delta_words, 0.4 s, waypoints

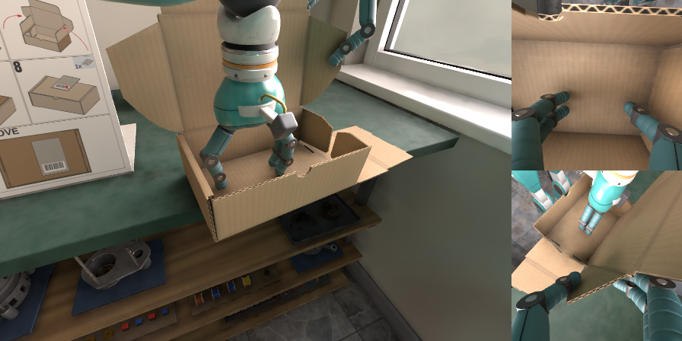R 99 67 402, -38 91 -18, -87 -29 39, 45, tips 0 -31 145, 12 32 146, -12 30 146. L -9 216 275, -1 100 6, -89 2 -45, 78, tips 0 48 145, 12 -46 147, -12 -48 147. Base. Head -27 38. Camera 1035, 0 61 79, 100 0 0

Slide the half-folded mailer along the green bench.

R left 3 down 2 away 13 tipaway 8 ccw 19 tipleft 4 open 1t500499501i500498501m500501500 L left 1 down 15 near 2 tipleft 1 open 10t500504500i500489501m500500500 B500500500
